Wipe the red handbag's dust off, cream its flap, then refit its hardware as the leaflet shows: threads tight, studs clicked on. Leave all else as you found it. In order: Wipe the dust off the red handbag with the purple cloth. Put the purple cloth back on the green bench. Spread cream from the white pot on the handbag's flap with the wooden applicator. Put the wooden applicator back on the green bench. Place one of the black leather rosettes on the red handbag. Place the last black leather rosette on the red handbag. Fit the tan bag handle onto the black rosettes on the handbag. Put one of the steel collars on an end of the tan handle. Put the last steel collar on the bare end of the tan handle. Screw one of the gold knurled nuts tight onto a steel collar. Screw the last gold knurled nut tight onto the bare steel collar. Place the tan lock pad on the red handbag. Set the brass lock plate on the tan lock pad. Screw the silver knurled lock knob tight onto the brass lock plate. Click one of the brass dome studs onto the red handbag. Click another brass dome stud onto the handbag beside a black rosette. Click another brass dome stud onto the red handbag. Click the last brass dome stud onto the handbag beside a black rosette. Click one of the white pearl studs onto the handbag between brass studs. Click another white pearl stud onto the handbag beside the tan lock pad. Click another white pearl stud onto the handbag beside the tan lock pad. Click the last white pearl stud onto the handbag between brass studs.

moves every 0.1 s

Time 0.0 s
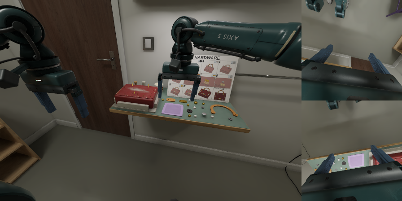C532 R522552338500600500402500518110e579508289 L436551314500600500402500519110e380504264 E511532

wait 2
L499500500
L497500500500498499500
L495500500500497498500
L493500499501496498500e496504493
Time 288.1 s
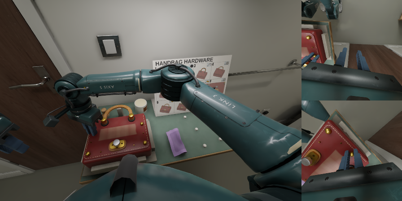C543 R439598306495599487405500532014e517541313 L401580282500600500400500498030e365537218 E490543

R500500500
R500499500
hold
R500498500
hold
hold
R500500500
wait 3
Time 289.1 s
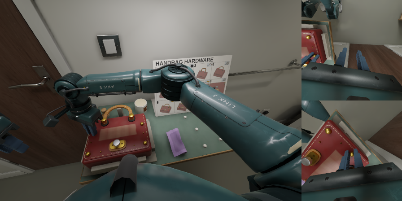C543 R439598306495599487405500532014e517540313 L401579282500600500400500498030e366537218 E490543

R500500500500500500510
R500500500500500500509
hold
hold
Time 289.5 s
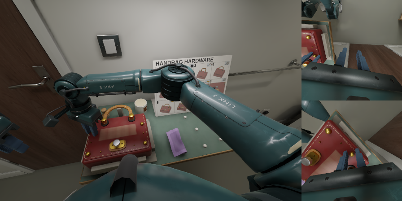C543 R439598306495599487405500532023e517540313 L401580282500600500400500498030e366537218 E490543

R503496500
R509485501
R519479504501499500500
R536485506501495500500
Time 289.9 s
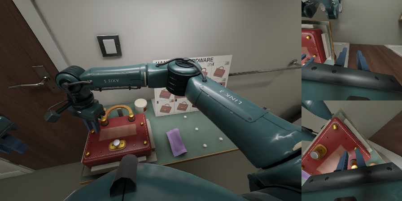C543 R443593307495599487405500532023e521538315 L401580282500600500400500498030e366537218 E490543

R549493508502493500506
R555498508502492500500
R555500508501492499500
R555501508501493499500
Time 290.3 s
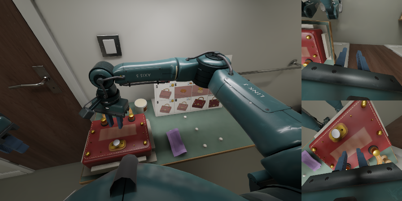C543 R467591311497599490402499520029e542536322 L401580282500600500400500498030e366537218 E490543

R555501508501493499500
R555501508502493499500
R555501508502493499500
R555501508501493499500
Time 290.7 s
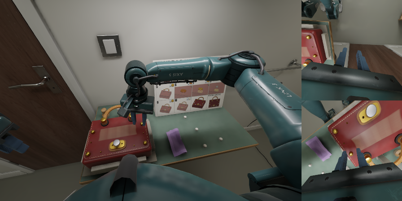C543 R490591314498600493401499510029e564536323 L401580282500600500400500498030e366537218 E490543

R555501508501493499500
R555501508502493499500
R554500508502493499500
R554500508501493500500
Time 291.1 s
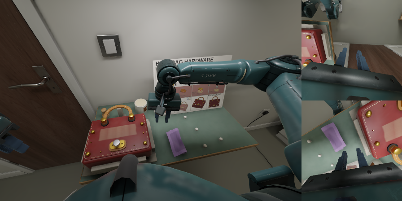C543 R513591318499600495400499500029e587536317 L401580282500600500400500498030e366537218 E490543

R554500508501493500500e550498472
R554501508502493499500
R554501508502493499500
R554502508502493499500
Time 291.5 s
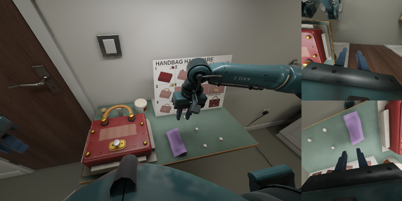C543 R536591322499600498401499490029e607536304 L401579282500600500400500498030e366537218 E490543

R553506508501493499500
R549516507501493499500
R542528506502494499500
R528540504
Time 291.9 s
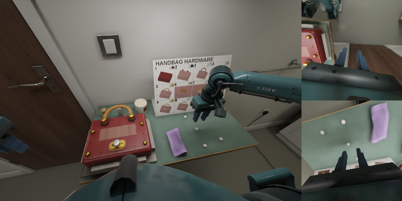C543 R555600325500600500402500481029e620540289 L401579282500600500400500498030e365537218 E490543

R515543502
R506536501
R502524500500500500500
R499511500
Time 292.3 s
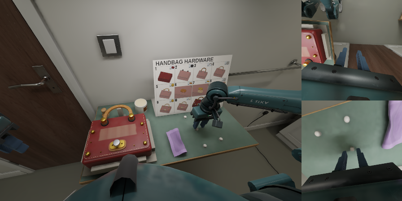C543 R558613325500600500402500481029e621544287 L401579282500600500400500498030e366537218 E490543

hold
hold
hold
R500506500e500498501
R500512499
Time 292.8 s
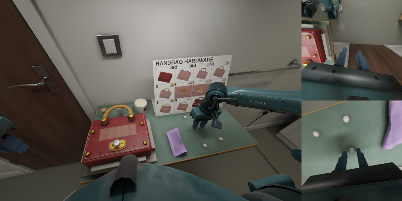C543 R557614325500600500402500481029e621544287 L401579282500600500400500498030e366537218 E490543

R500513499
R500511499
R500506501
hold
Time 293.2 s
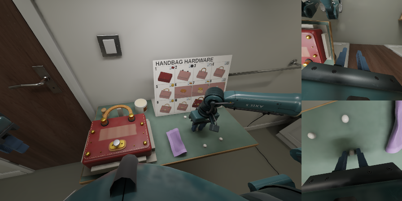C543 R557619325500600500402500481029e620545288 L401580282500600500400500498030e366537218 E490543

R500500500
R500500499500500500471
hold
R500500500
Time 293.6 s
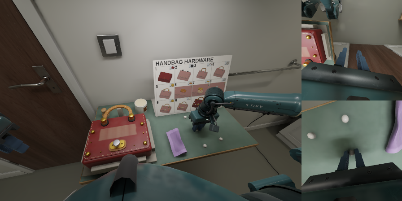C543 R557619325500600500402500481015e620545288 L401580282500600500400500498030e366537218 E490543

hold
hold
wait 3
R492490498
R483480496
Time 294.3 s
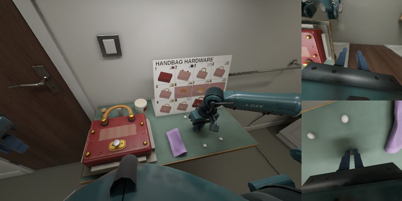C543 R556617325500600500402500481014e620544288 L401580282500600500400500498030e365537218 E490543

R470476493
R460478490
R455480488
R454481488e469494533
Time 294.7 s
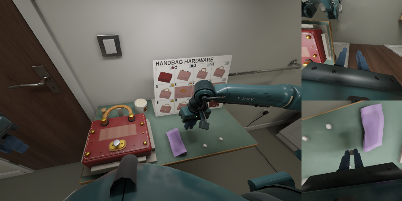C543 R541608321500600500402500481014e613544298 L401580282500600500400500498030e366537218 E490543

R453481487
R453481488
R453482488
R453482488
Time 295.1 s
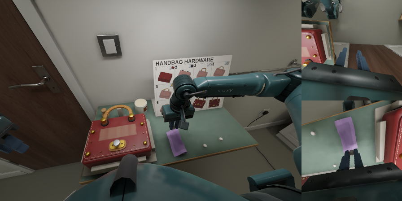C543 R522600315500600500402500481014e597541311 L401580282500600500400500498030e366537218 E490543

R453482487
R454481488e453489520
R454482488e454488517
R457483489e457489513
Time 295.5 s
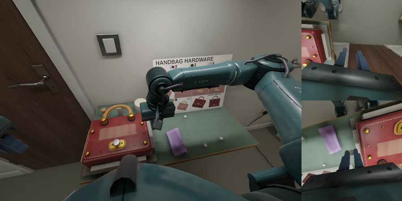C543 R502592310501600500402501481014e577536320 L401579282500600500400500498030e366537218 E490543

R466486491 Le500498499
R477492494
R488496497
hold
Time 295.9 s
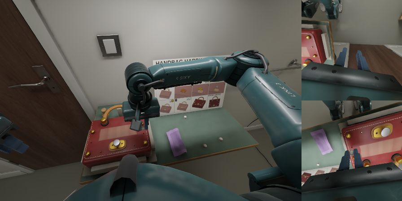C543 R492588307500600500402500480014e565535323 L401580282500600500400500498030e366537218 E490543

hold
hold
hold
hold
R500509501
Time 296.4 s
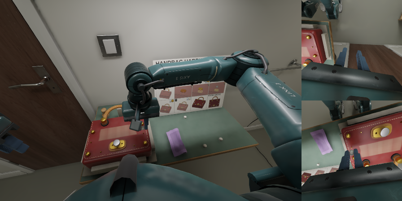C543 R492588307500600500402500480014e565535323 L401580282500600500400500498030e366537218 E490543

R500518501
R500519501
R501515500
R500512500
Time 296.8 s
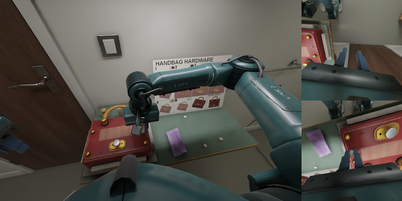C543 R492595307500600500402500480014e565539323 L401580282500600500400500498030e366537218 E490543

R500509500
R500505500
hold
hold
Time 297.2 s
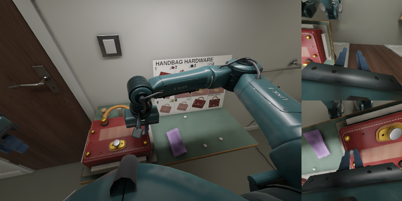C543 R492597307500600500402500481014e565540323 L401580282500600500400500498030e366537218 E490543

R500504500
R500508500
R500511500
R500514500
R500514500
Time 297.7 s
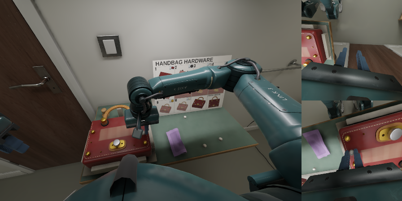C543 R491598307500600501402500480014e565541323 L401580282500600500400500498030e365537218 E490543

hold
hold
hold
R500507500
R500502500
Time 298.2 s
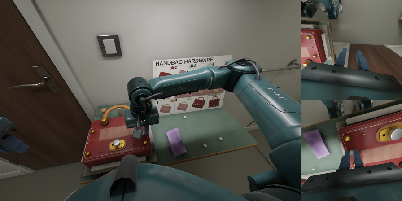C543 R491598307500600500402500480014e565541323 L401580282500600500400500498030e365537218 E490543

R500500500
R500499500
hold
hold
R500498500500500500510
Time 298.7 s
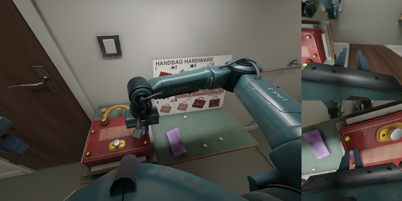C543 R492598307500600500402500480015e565541323 L401579282500600500400500498030e366537218 E490543

R500498500500500500509
hold
hold
R504497503
R511490507e514491498 Le500500501
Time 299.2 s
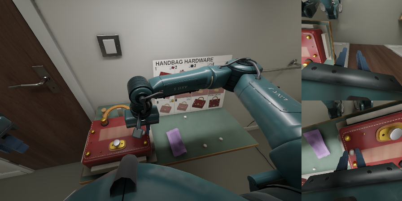C543 R492597307500600500402500480023e566540323 L401580282500600500400500498030e366537218 E490543

R523491515
R538502524
R546512529500500500506
R547517530
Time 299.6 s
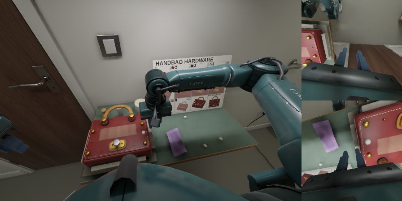C543 R505597316500600500402500481023e581539319 L401579282500600500400500498030e365537218 E490543

R546518530
R546518530
R547518530
R546518530
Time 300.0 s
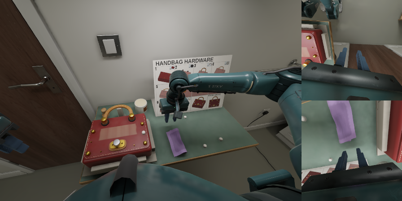C543 R525604329499600500402499480029e598543311 L401579282500600500400500498030e366537218 E490543

R545518530
R545518529e521501483
R539515525500500499500
R529510519
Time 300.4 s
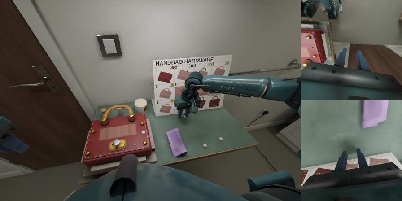C543 R541611340499600500402499481029e607544304 L401579282500600500400500498030e365537218 E490543

R517507512
R507503505
R502501501
hold
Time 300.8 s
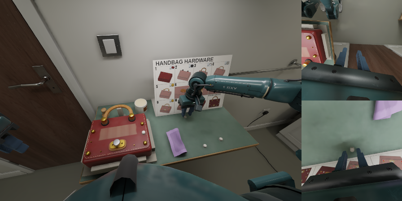C543 R547613345500600500402500480029e608544302 L401579282500600500400500498030e366537218 E490543

hold
R499506500
R499512500
R499514500
R499511500
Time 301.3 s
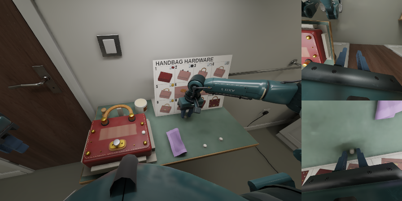C543 R547617345500600500402500480029e608546303 L401579282500600500400500498030e366537218 E490543

R500506500
hold
hold
R500500500500500500471
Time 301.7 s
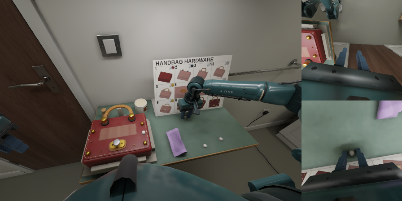C543 R547619345500600500402500481029e607546303 L401579282500600500400500498030e366537218 E490543

hold
hold
hold
hold
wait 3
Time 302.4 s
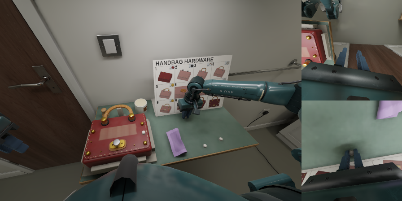C543 R547619345500600500402500481014e607546303 L401579282500600500400500498030e366537218 E490543

R493489495
R485479489
R474475481
R466477474
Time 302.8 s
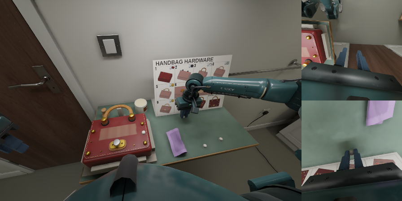C543 R543613342500600500402500481014e606544304 L401579282500600500400500498030e366537218 E490543

R460478470
R460480469
R460481469e478492517
R460481469e474491518
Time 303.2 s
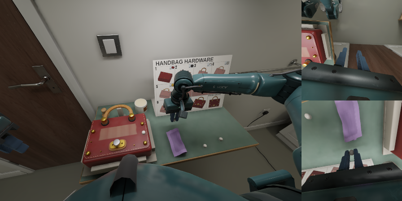C543 R525603327500600500402500481014e598542310 L401579282500600500400500498030e366537218 E490543

R460480469e469490519
R460480470
R460481470500500501500
R460480469
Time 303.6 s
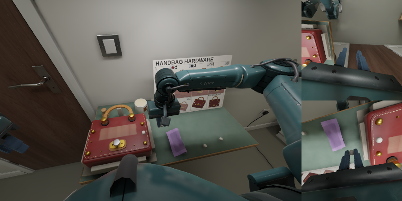C543 R510596316500600500402500480014e584538318 L401579282500600500400500498030e366537218 E490543

R460481469
R460481469
R460484470
R462488471
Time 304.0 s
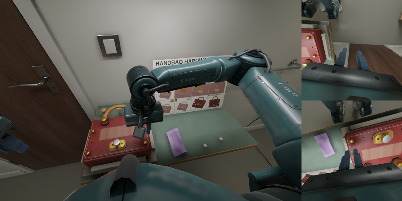C543 R492587301500600500402500481014e564534323 L401579282500600500400500498030e366537218 E490543

R472498478e463494501
R483507487
R493507495
R498503499
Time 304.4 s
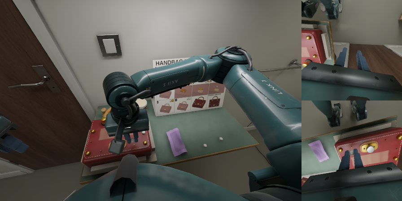C543 R484588294500600500402500480014e553533323 L401579282500600500400500498030e366537218 E490543

hold
hold
R500509500
R501518500
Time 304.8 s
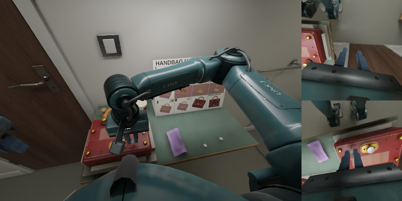C543 R483590294500600500402500480014e553534323 L401579282500600500400500498030e366537218 E490543

R501519500
R501515501
R500512500
R500510500
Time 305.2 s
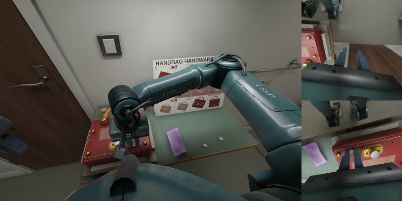C543 R484596294500600500402500480014e553537323 L401579282500600500400500498030e366537218 E490543

R500505500
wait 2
R500504500
R500508500
R500511500
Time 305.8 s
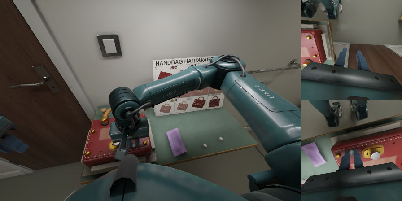C543 R484597294500600500402500480014e553538323 L401579282500600500400500498030e365537218 E490543

R500514500
hold
hold
hold
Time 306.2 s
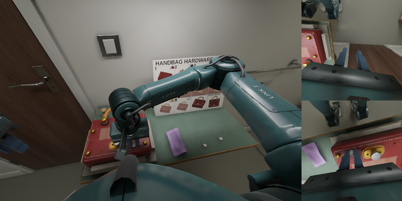C543 R483598295500600501402500480014e553539324 L401579282500600500400500498030e365537218 E490543

hold
R500507500
R500502500
R500500500
R500499500
hold
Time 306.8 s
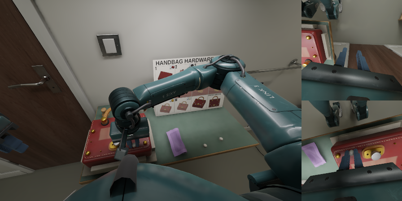C543 R484598294500600500402500480013e553538323 L401579282500600500400500498030e366537218 E490543

hold
R500498500500500500510
R500498500500500500509
hold
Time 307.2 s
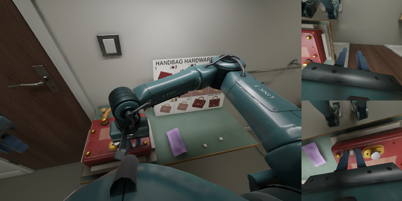C543 R484597294500600500402500480023e553538323 L401579282500600500400500498030e366537218 E490543

hold
R502493501
R506479501
R518475503
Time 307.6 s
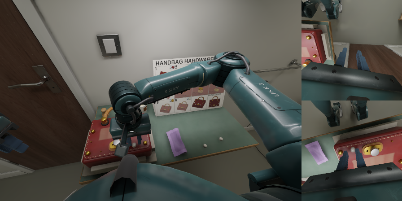C543 R486592295500600500402500480022e555536323 L401579282500600500400500498030e366537218 E490543

R537485506
R551499509500500500507
R556509509
R556514509
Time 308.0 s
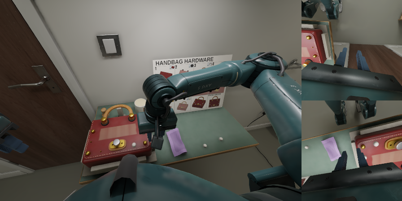C543 R503591298499600500402499480029e576536321 L401579282500600500400500498030e365537218 E490543

R555515509
R555516509e560504469
R554515509e557504464
R554515510e555506456
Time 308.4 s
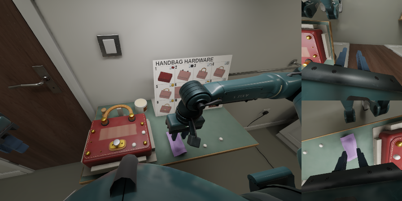C543 R529598303499600500402499480029e602539308 L401579282500600500400500498030e366537218 E490543

R555515510e550506451
R555515509
R556515509
R555515509500500499500
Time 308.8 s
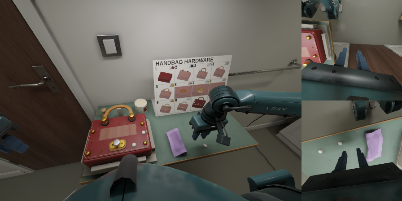C543 R552605307499600500402499480029e622541286 L401580282500600500400500498030e366537218 E490543

R555515509
R554515509
R553515509
R547513508500500499500
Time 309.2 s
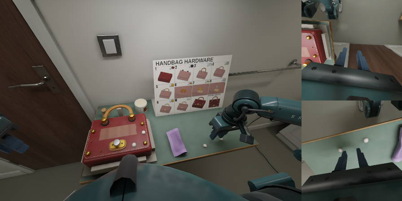C543 R575611311499600500402499481029e631541265 L401580282500600500400500498030e366537218 E490543

R537510506
R522506504
hold
hold
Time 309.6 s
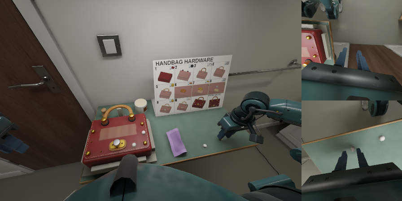C543 R583613313500600500402500480029e632540258 L401580282500600500400500498030e366537218 E490543

hold
R500500500
R500501500
R499506499
R497512499
